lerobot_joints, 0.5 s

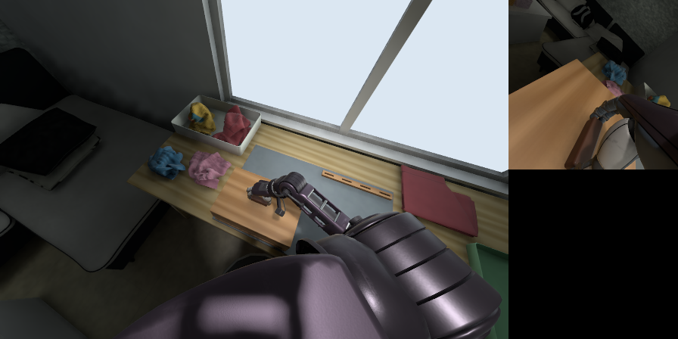R joints -10 31 -14 120 -140 65 158, 351 -137 885, 0 -1 -100, 70 72 0, 64, tips 13 1 105, 20 78 105, 6 78 105, -9 36 47, -18 35 42. Torso joints 802. Base. Head -21 57. Camera 115 -27 1509, 50 -19 -84, -35 -94 0
{"j1.pos": -9.9, "j2.pos": 31.0, "j3.pos": -13.6, "j4.pos": 119.9, "j5.pos": -140.0, "j6.pos": 65.3, "j7.pos": 158.2, "grip.pos": 80, "thumb_x.pos": 13.1, "thumb_y.pos": 1.0, "thumb_z.pos": 104.6, "index_x.pos": 19.6, "index_y.pos": 77.9, "index_z.pos": 105.5, "middle_x.pos": 5.6, "middle_y.pos": 77.9, "middle_z.pos": 105.3, "ring_x.pos": -8.5, "ring_y.pos": 36.4, "ring_z.pos": 47.1, "little_x.pos": -18.4, "little_y.pos": 35.4, "little_z.pos": 42.3, "t1.pos": 801.9, "forward.pos": 0.0, "left.pos": 0.0, "turn_left.pos": 0.0, "pan.pos": -20.6, "tilt.pos": 57.4}

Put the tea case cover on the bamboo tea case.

{"j1.pos": -9.8, "j2.pos": 31.0, "j3.pos": -13.9, "j4.pos": 118.7, "j5.pos": -139.5, "j6.pos": 64.4, "j7.pos": 157.1, "grip.pos": 62, "thumb_x.pos": 14.6, "thumb_y.pos": 29.2, "thumb_z.pos": 102.5, "index_x.pos": 18.7, "index_y.pos": 63.4, "index_z.pos": 105.6, "middle_x.pos": 5.9, "middle_y.pos": 63.9, "middle_z.pos": 104.1, "ring_x.pos": -8.7, "ring_y.pos": 35.7, "ring_z.pos": 47.0, "little_x.pos": -18.1, "little_y.pos": 35.4, "little_z.pos": 42.2, "t1.pos": 802.1, "forward.pos": -0.1, "left.pos": -0.2, "turn_left.pos": 0.0, "pan.pos": -20.5, "tilt.pos": 57.4}
